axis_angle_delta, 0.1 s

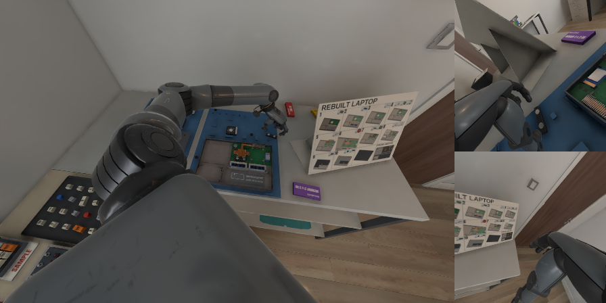R 582 -242 373, 0 0 -100, 100 0 0, 96, tips 17 -13 122, 29 106 123, 6 107 125, -18 107 121. L 627 284 39, 1 1 -100, -53 85 0, 37, tips 17 -9 115, 27 -83 116, 6 -44 75, -13 -40 66. Base. Head 48 55. Camera 99 53 607, 39 43 -82, 74 -68 0

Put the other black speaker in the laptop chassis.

right position: 0.0 0.0 0.0
left position: -0.1 0.0 -1.1; rotation: -1.00 0.09 0.02 0.6; gripper: 3.8; thumb: 0.0 0.0 0.0; middle: 0.0 0.0 0.0; ring: 0.0 0.0 0.0
base: 0.0 0.0 0.0
head: -0.1 0.0
